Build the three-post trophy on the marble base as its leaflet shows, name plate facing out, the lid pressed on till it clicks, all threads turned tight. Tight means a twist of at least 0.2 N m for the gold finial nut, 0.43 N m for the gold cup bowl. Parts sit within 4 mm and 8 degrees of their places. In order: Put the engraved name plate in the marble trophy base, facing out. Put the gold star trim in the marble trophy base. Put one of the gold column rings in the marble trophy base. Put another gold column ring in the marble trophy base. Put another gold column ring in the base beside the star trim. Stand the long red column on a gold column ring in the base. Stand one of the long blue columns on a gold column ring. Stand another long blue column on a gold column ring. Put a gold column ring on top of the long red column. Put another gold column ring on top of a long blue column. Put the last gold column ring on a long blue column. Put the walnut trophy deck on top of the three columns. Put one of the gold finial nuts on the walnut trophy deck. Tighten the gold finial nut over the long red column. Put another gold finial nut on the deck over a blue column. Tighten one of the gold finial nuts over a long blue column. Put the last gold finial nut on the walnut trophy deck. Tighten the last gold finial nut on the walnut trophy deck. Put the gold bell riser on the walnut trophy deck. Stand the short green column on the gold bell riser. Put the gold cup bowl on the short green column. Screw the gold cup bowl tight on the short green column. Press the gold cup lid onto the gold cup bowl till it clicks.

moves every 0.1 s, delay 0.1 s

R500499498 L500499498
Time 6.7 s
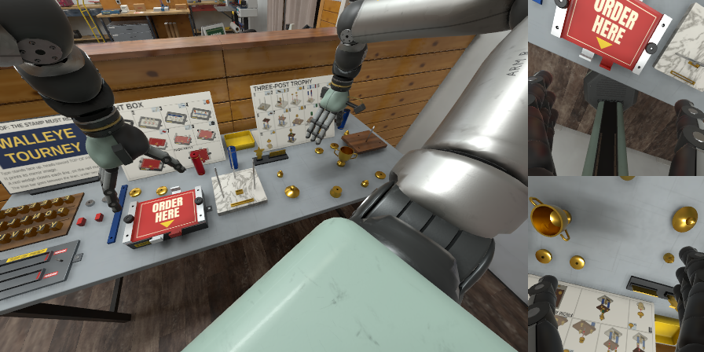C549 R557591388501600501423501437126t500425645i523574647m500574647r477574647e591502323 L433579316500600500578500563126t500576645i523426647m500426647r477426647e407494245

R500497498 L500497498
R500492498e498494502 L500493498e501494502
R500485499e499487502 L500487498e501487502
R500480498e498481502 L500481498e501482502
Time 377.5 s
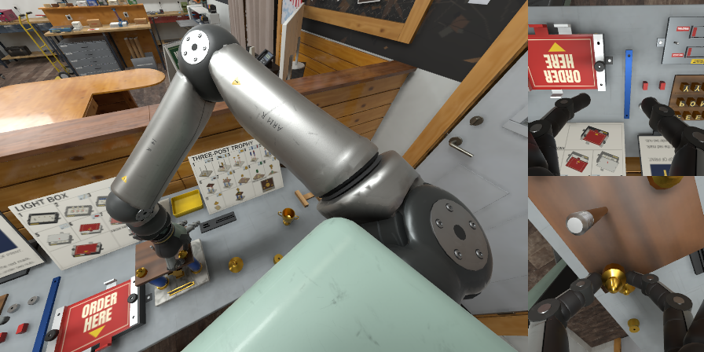C549 R435647300500600500509500600022t500477645i523598633m500517646r477599633e483524328 L331631242500600500406500466055t500537645i523398629m500464647r477397629e368538182

R501499500500556500500t500509497i500494505m500488495r500494505
R501499500500558500500t500510497i500493505m500486495r500494505
R502499499500557500500t500511496i500493505m500485494
R502499499501558500500i500494504
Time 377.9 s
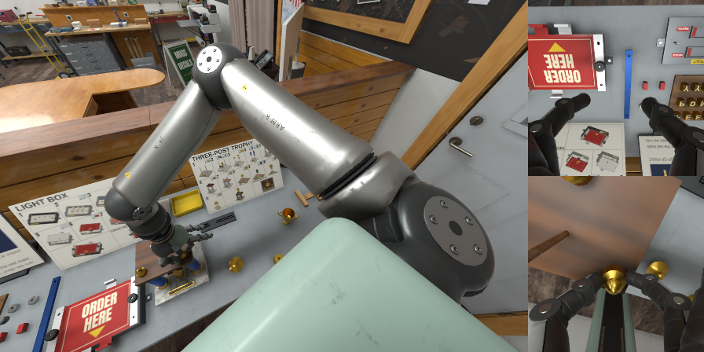C549 R435647299500600500580500560021t500478645i523591638m500517646r477591639e485532334 L331631242500600500406500466055t500537644i523398629m500464647r477397629e368538182

R502499499500557500500i500494503r500498501
R501499499500557500500i500496502r500497502e503516507
R501499500500558499500
R501498500500557499500i500496502r500496502
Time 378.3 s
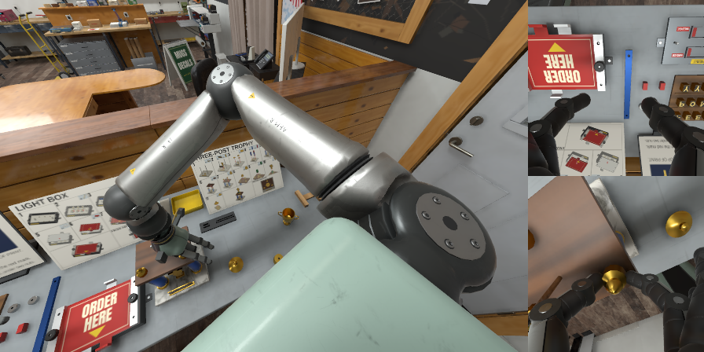C549 R435647299500600500599500487021t500478645i523585642m500517646r477588640e487537337 L331631242500600500406500466055t500537645i523398629m500464647r477397629e368538182

R502499500500557500500t500510497i500495502r500498501e503514505
R502499500500558500500
R501498499500558500500i500496502r500498501
R501499500500557499500e499503500
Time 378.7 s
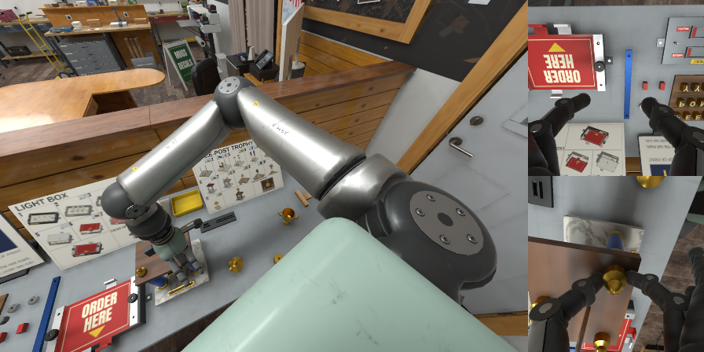C549 R435647299500600500544500410021t500478645i523580644m500517646r477585642e488546339 L331631242500600500406500466055t500537645i523398629m500464647r477397629e368538182

R502499500500557499500e497498497
R502498500500558500500r500498501e497496496
R502498500500558500500e500500500
R502499500500553500500e498503498
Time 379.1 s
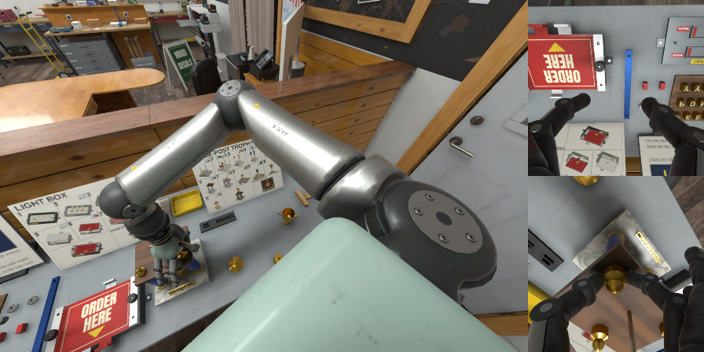C549 R435646299500600500460500409021t500479645i523578645m500517646r477583643e488544339 L331630242500600500406500466055t500537644i523398629m500464647r477397629e368538181

R502499500500534500500m500484494r500498501
R502498500500511500500
Rt500508498i500499500m500486495
Rt500509497m500484494r500499500
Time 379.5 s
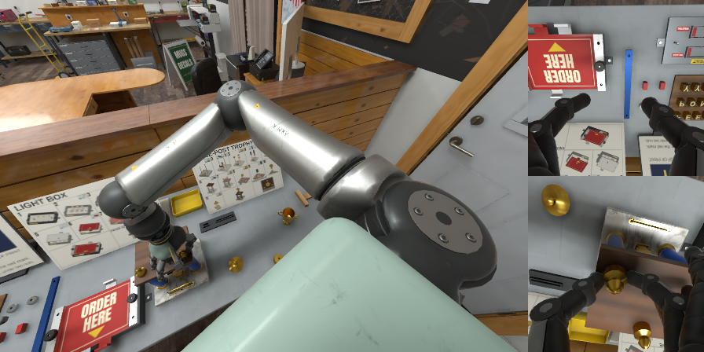C549 R435646299500600500426500433021t500479645i523578645m500517646r477582644e488545339 L331630242500600500406500466055t500537645i523398629m500464647r477397629e368538181

R502499500500499500500t500507498m500487496
R502499500500495500500t500502499i500501500m500496499
R502498499500488500500t500499500m500501500r500501500
R502499499500470500500e497490497
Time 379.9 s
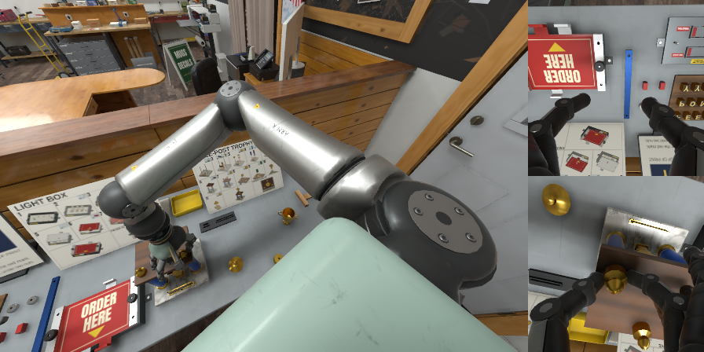C549 R435646299500600500430500428022t500478645i523578645m500518647r477580644e488545339 L331630242500600500406500466055t500537644i523398629m500464647r477397629e368538181

R502499500500453501500t500499500
R502499499500445501500t500499500m500500499
R503500499500443500500t500497500m500502500e495485493
R502500500500443500500
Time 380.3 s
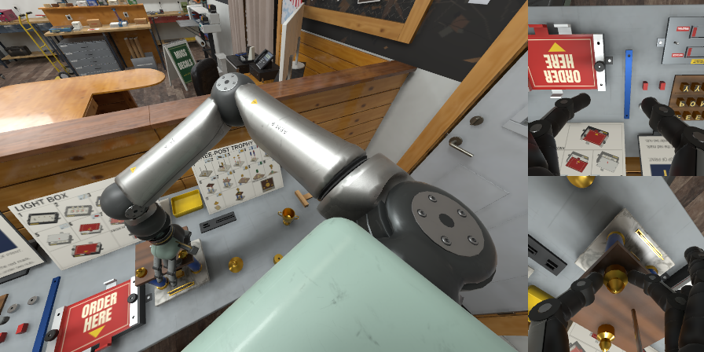C549 R435647299500600500493500400026t500477645i523578645m500520647r477581644e486539337 L331631242500600500406500466055t500537644i523398629m500464647r477397629e368538182

R502499500500444501500m500502500
R502499500500444501500i500511494m500502500r500509494e496484492
R502499501500444500500t500501500i500514492m500502500r500515490
R502499501500443500500t500501500i500514492r500516489
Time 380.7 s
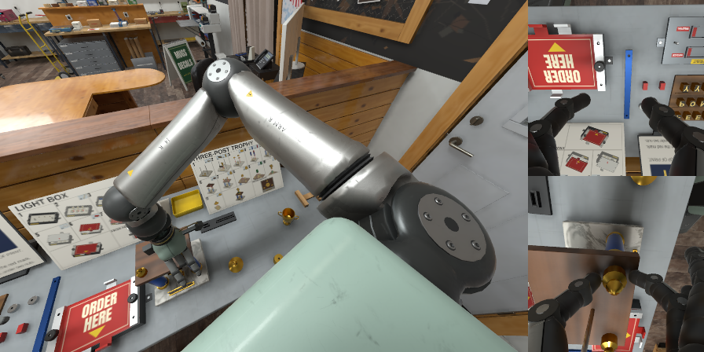C549 R435647299500600500572500430030t500474645i523583643m500522647r477585642e485532333 L331631242500600500406500466055t500537645i523398629m500464647r477397629e368538181

R502499500500444501500i500513491r500512491e495485489
R502499500500445501500i500510492r500508494
R502499500500443501500i500507494r500505496
R502499500500443500500i500505495e494485486
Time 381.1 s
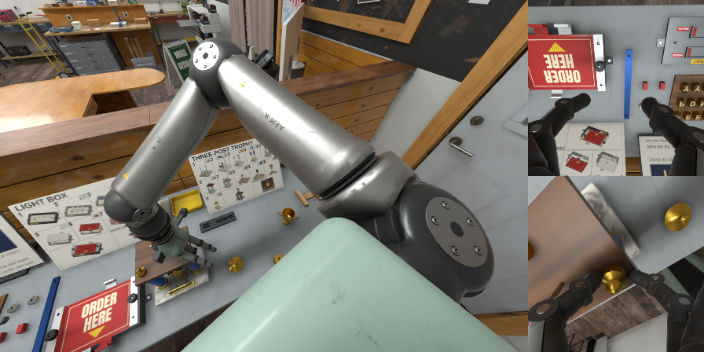C549 R435647299500600500600500497030t500475645i523597634m500523647r477599632e483526330 L331631242500600500406500466055t500537645i523398629m500464647r477397629e368538182

R501499501500445500500r500501499e495491490
R501499501500444500500e497496495
R501500501500444501500e499501500
R501500500500443501500e500503502
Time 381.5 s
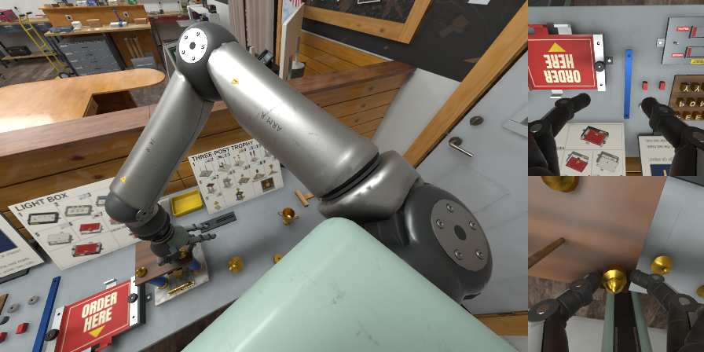C549 R435647300500600500567500574030t500475645i523601630m500523647r477602630e482522326 L331631242500600500406500466055t500537645i523398629m500464647r477397629e368538182

R502499500500448500500e500503501
R502499500500468500500
R501499500500489500500
hold
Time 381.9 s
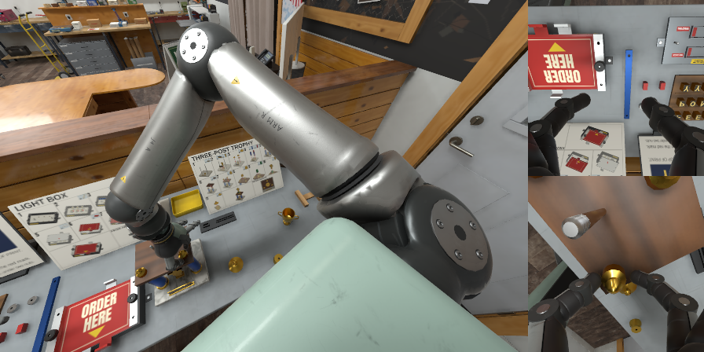C549 R435646300500600500503500600030t500475645i523602629m500523647r477602629e482522326 L331631242500600500406500466055t500537644i523398629m500464647r477397629e368538181

hold
Rt500502500i500501500m500498500
Rt500505500m500494500
hold
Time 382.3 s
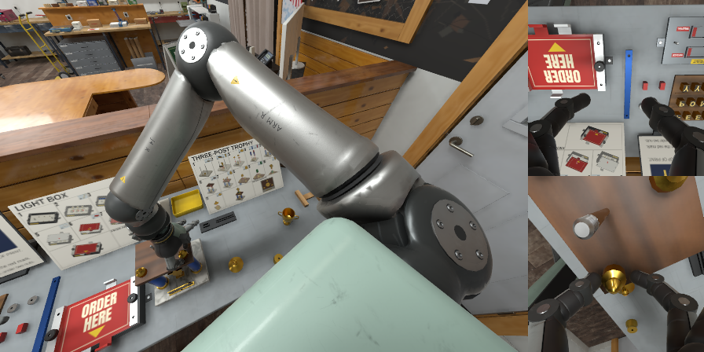C549 R435646300500600500501500600029t500476645i523603628m500522647r477602629e482522326 L331631242500600500406500466055t500537644i523398629m500464647r477397629e368538182

Rt500499500m500494500
Rt500502499m500498499
Rt500506498i500498501m500492497r500498501
Rt500511497i500495504m500487495r500494505
Rt500513496i500494505m500485494r500494505
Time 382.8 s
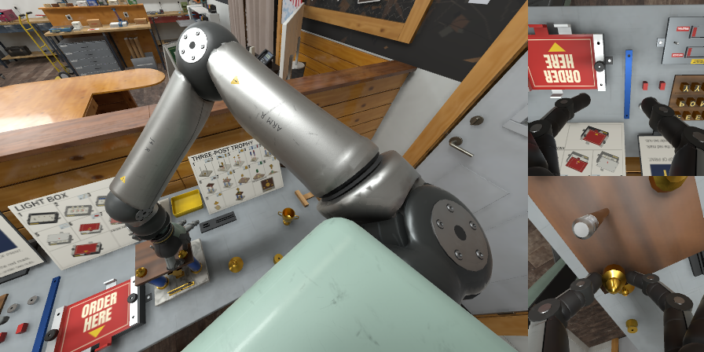C549 R435646300500600500501500600023t500477645i523601630m500518646r477601630e482522326 L331631242500600500406500466055t500537644i523398629m500464647r477397629e368538182

R502499500500504500500i500494505r500494505
R502499499500525500500i500494505m500485494r500494505
R502499499500547500500i500494505r500493505
R502499500499556500500i500493505r500493504
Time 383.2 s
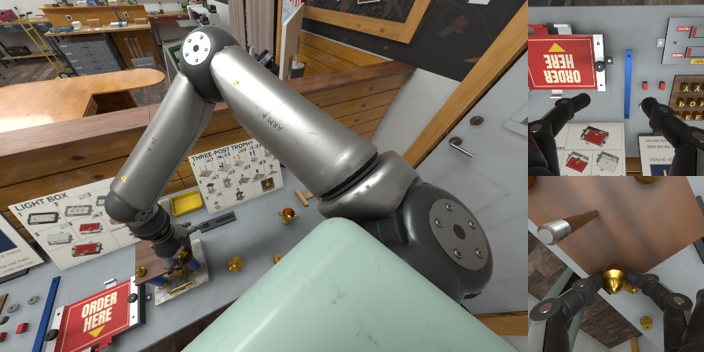C549 R435647300500600500527500596022t500478645i523595636m500517646r477594636e482523327 L331631242500600500406500466055t500537644i523398629m500464647r477397629e368538182

R502499500500558500500i500493504r500493504
R502499499500557500500i500496503r500493504e503515509
R502499499500558500500i500495503r500493504
R502499499500558499500i500495503r500493504
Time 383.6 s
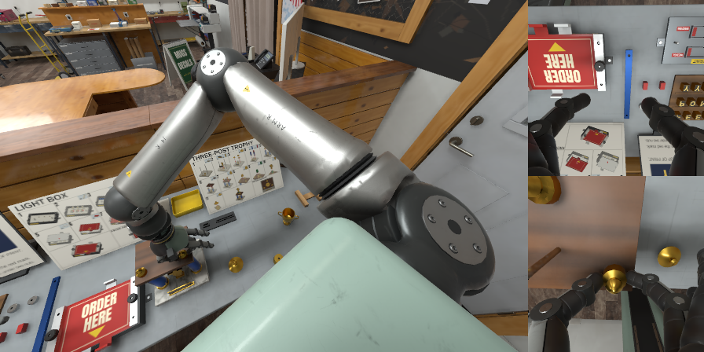C549 R435647299500600500591501541022t500478645i523588640m500517646r477585641e485531333 L331631242500600500406500466055t500537644i523398629m500464647r477397629e368538182

R502499500500557499500i500498501r500494503
R502499500500558500500i500499500
R502499499500558500500i500499500e502515505
R502499499500558499500
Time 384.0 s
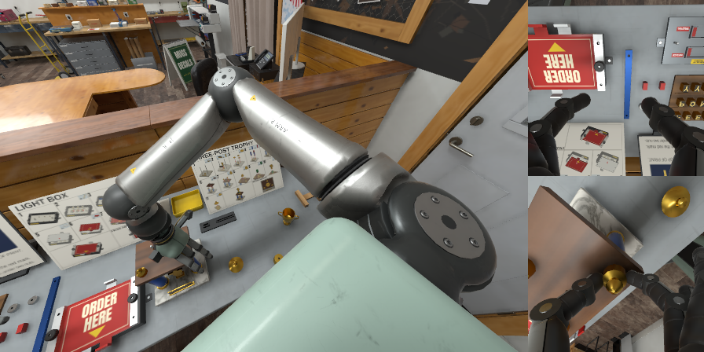C549 R435647299499600500590500456022t500478645i523584642m500517646r477579645e487538337 L331631242500600500406500466055t500537644i523398629m500464647r477397629e368538182

R501499499500558499500i500496502r500499500
R502499499500558499500
R502499500500557500500i500496502e500509500
R502499500500558500500e499499499
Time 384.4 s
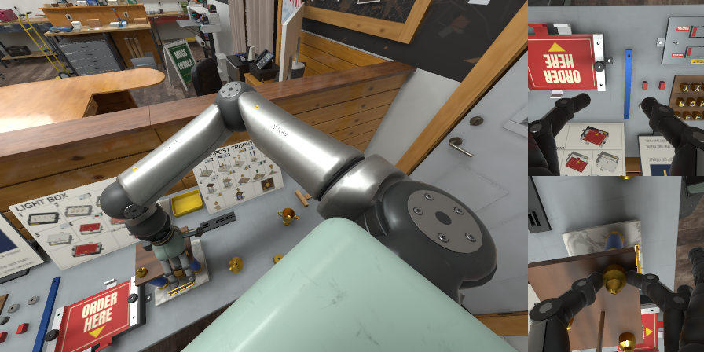C549 R435647299500600500523500403022t500478645i523581644m500517646r477578645e488546339 L331631242500600500406500466055t500537644i523398629m500464647r477397629e368538181

R502498499500558499500e497499497
R502499500500558499500e497498497
R502499500500554500500i500498500m500484494
R502498499500532500500
